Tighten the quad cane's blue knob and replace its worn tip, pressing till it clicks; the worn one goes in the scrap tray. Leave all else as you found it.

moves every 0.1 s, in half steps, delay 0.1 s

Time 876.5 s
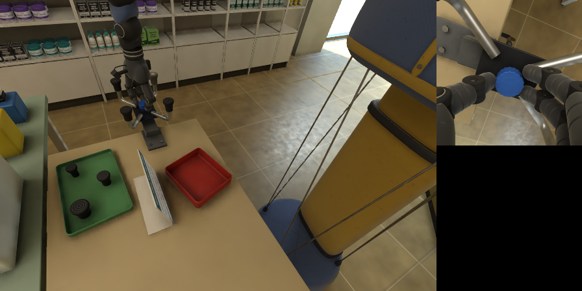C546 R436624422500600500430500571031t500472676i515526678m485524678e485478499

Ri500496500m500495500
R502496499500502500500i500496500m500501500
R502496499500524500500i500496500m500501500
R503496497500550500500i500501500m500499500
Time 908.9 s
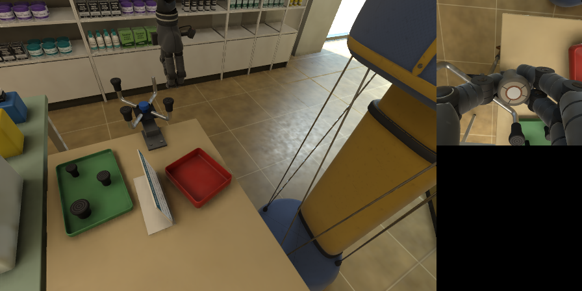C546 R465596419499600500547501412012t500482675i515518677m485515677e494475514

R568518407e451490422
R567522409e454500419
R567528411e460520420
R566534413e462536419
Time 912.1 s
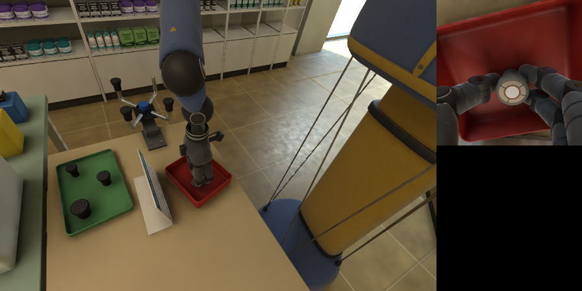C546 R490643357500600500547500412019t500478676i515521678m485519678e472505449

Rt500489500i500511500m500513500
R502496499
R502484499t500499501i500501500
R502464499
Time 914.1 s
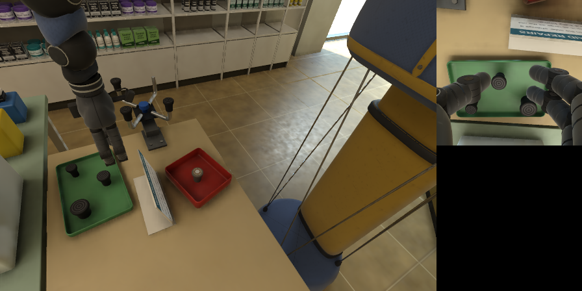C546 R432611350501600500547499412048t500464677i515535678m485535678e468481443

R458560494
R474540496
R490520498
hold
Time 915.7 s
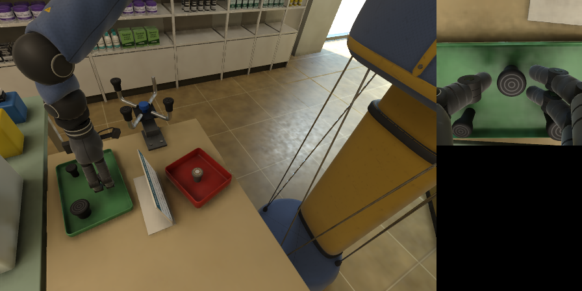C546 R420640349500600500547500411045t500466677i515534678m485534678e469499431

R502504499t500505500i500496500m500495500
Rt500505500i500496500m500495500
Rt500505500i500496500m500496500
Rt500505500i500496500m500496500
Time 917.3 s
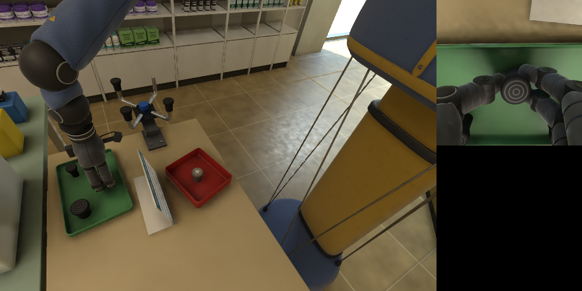C546 R420642349499600500547500411013t500485676i515521678m485519678e470501430

R504434501i500490497
R507410504
R507396522i500489497m500489496e493438537
R511402546t500514494i500488496m500487495e497440557
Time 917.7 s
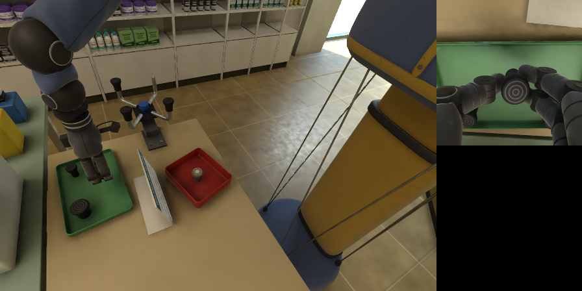C546 R420631350499600499547500412012t500485676i515520677m485519678e469494435

R515410563t500515493i500487495m500486494e501444572
R517422576t500517492i500486495m500485494e505452580
R517426582m500486495
R519428583
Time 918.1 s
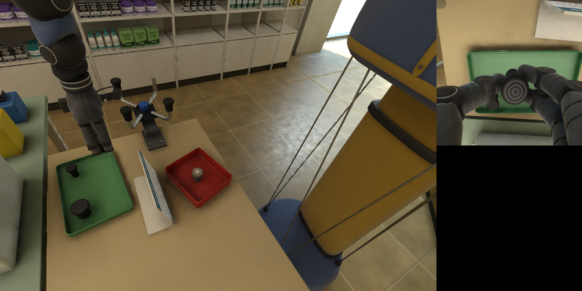C546 R423613362498600499547500411011t500485676i515519677m485518677e469481451

R521430583t500516493
R522436588
R522448594e526468587
R521458600e530474588
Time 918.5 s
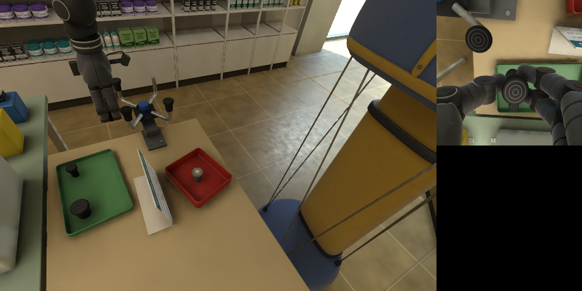C546 R426600378498600499547500411010t500486676i515519677m485518677e473472470

R522474604e534484589
R524486607t500515494i500488496e538494589
R524494607t500516493e541498586
R524496607t500510496i500492497m500491497e543502585
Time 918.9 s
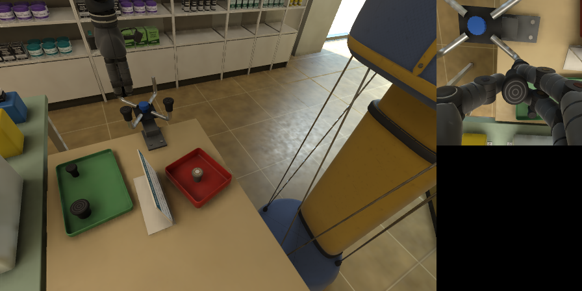C546 R430593402499600499547500412010t500486676i515519677m485518677e480468490

R525498607e548502584
R524496607i500491497
R524498607
R526496605
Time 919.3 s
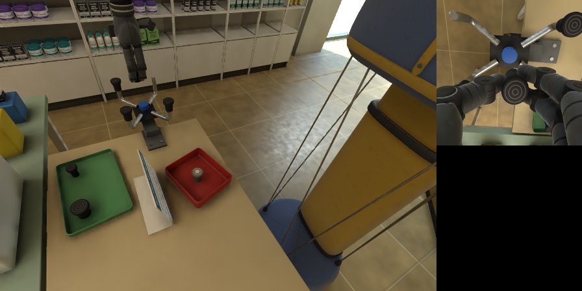C546 R434593424499600499547500411011t500485676i515519677m485518677e491467509

R523498600e553502569
R521498592
R516498568
R512496544
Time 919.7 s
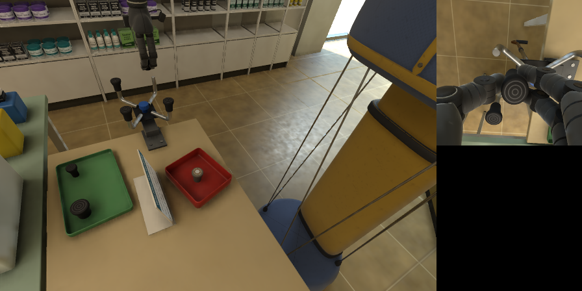C546 R439594446499600499547500412011t500485676i515519677m485518677e502468524

R505494520t500511495m500490496
R503496505
hold
Rt500511496
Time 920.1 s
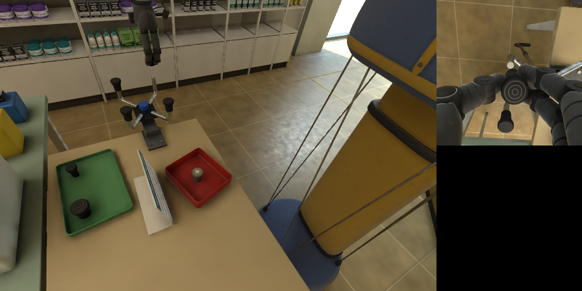C546 R440593452499600499547500412011t500485676i515519677m485518677e506468529

hold
R504508501
R501526502
R501540502
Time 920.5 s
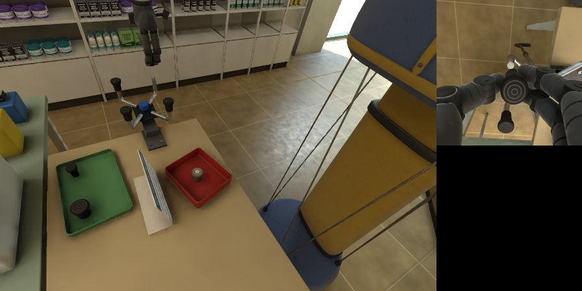C546 R440594452499600500546500411011t500485676i515519677m485518677e506468528

R502546500
R504544499t500512495e490514489
R502536499e492512492
R504526499t500514494i500489496m500489496
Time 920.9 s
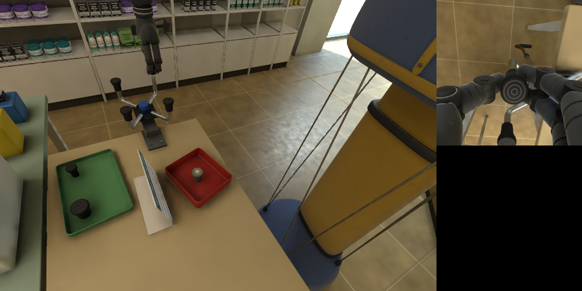C546 R440604452500600500547500411011t500485676i515519677m485518677e504472527

R504522499t500512495i500491497m500490496
R504516501
Rt500513495i500490497m500489496
Ri500490497
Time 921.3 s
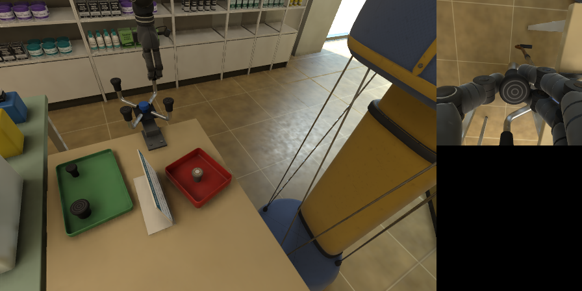C546 R440609453500600500547500411013t500484676i515520678m485519677e503474526

Rt500512495i500490497m500489496
hold
hold
R502508499t500515494i500488496m500487496
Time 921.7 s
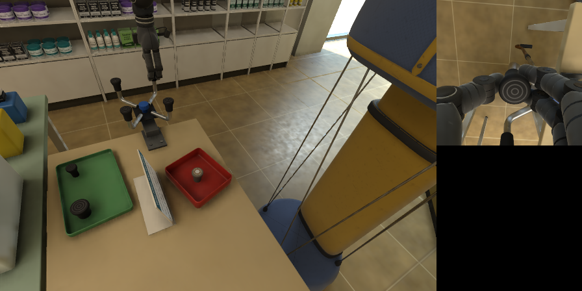C546 R440609453499600500547500411013t500484677i515520678m485519677e504474526

R502520499t500521491i500484494m500483494
R502528499t500521490i500483493m500482493
R502528499t500521490
R505524497
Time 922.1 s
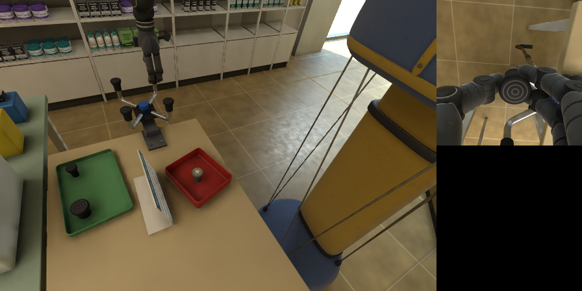C546 R439613453499600500546500411013t500484676i515520678m485519678e503476525

R504530499t500525487i500481493m500482493
R502530499t500528485i500479492m500480492
Rt500531483i500477491m500478491
hold
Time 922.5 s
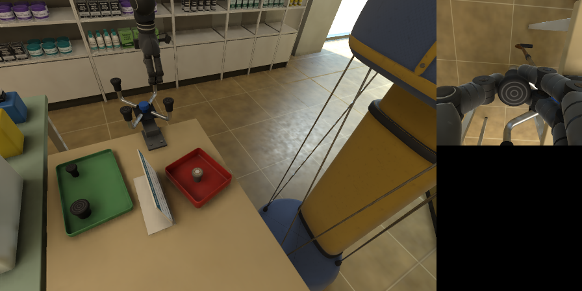C546 R440615453499600499546500411012t500484675i515520676m485518676e502477525

Rt500530484
R504524499
R504516499
R504506499
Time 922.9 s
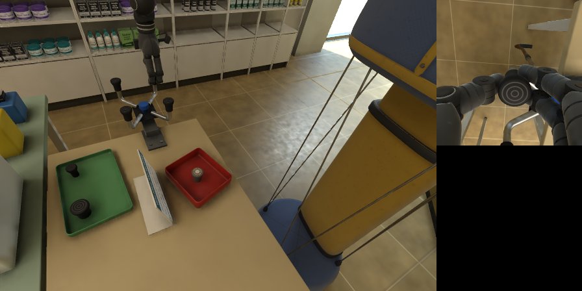C546 R439615453499600499547500412012t500485675i515520676m485518676e502477525

R505498497
R505492497
R503492497
R503492497
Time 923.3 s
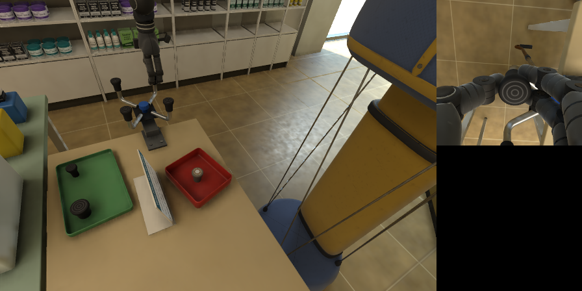C546 R439614453500600499547500412012t500485675i515520677m485518677e503477525

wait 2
R503494497t500516493i500488496m500488496
R503496497t500501500i500499500m500499500
Rt500499500i500501500m500501500
Rt500498500i500503500m500503500
Rt500497499i500504500m500504500
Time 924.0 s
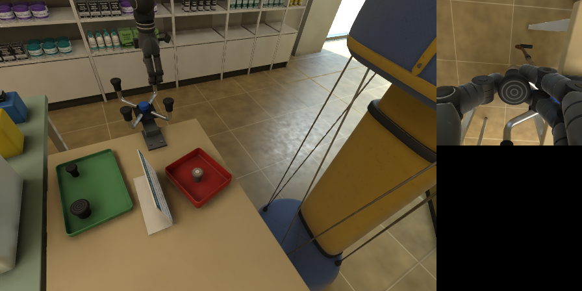C546 R440614453499600500547500412015t500482676i515521677m485519677e503477525

Rt500490499i500509500m500509500
Rt500478500i500519500m500518500
R504496499t500474501i500524500m500523501
R504482499t500481501i500516501m500517501e498490500
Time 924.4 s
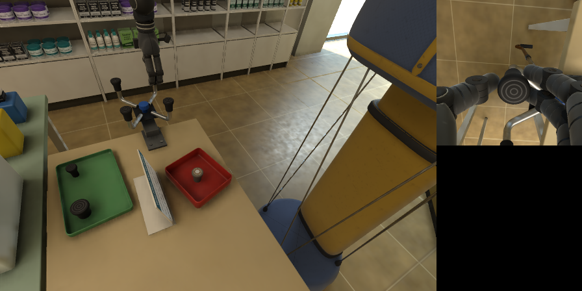C546 R439614452499600500547500411034t500472676i515530678m485528677e503477525

R504464499i500507500
R504434499
R510416502
R530412513
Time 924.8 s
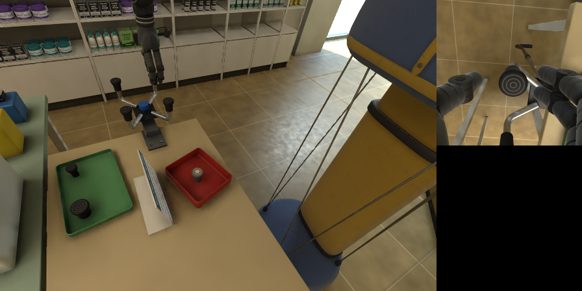C546 R440607453499600500547500412069t500454677i515545678m485545678e504473527

R551424527e545476544
R564440534e552480548
R562456532e548492540
R548474524
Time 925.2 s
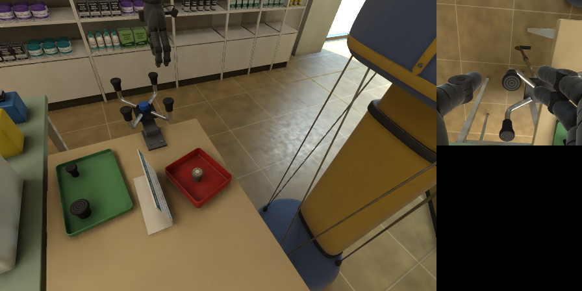C546 R448592457498600499547500412069t500453677i515545678m485545678e514468536

R530484513
hold
R506496499
hold
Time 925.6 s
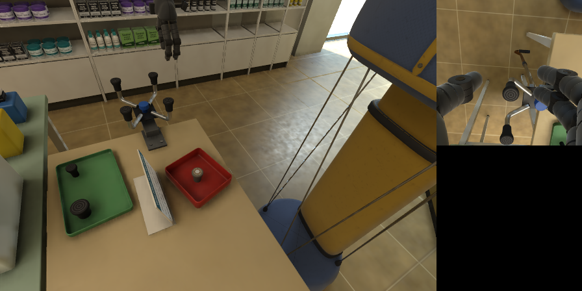C546 R455588461499600500547500411069t500453677i515545678m485545678e520468541

hold
hold
hold
hold
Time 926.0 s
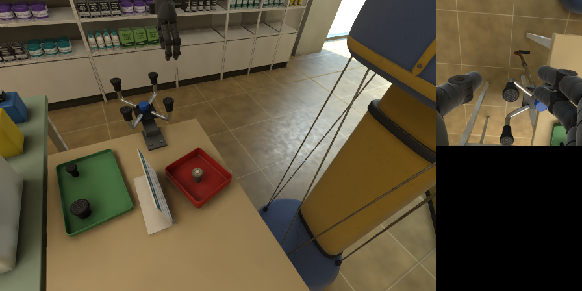C546 R455588461499600500547500411069t500453677i515545678m485545678e520468541

hold
hold
hold
hold
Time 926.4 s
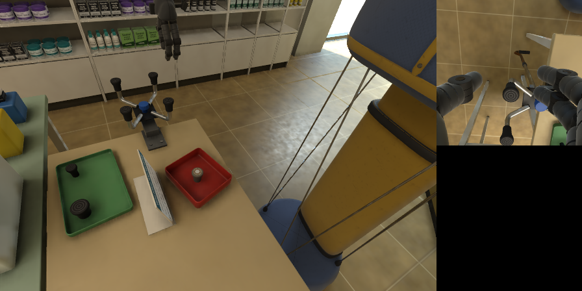C546 R455588461499600500547500411069t500453677i515545678m485545678e520468541

hold
hold
hold
hold
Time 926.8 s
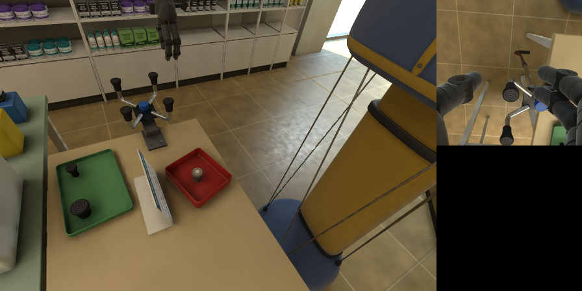C546 R455588461499600500547500411069t500453677i515545678m485545678e520468541

done
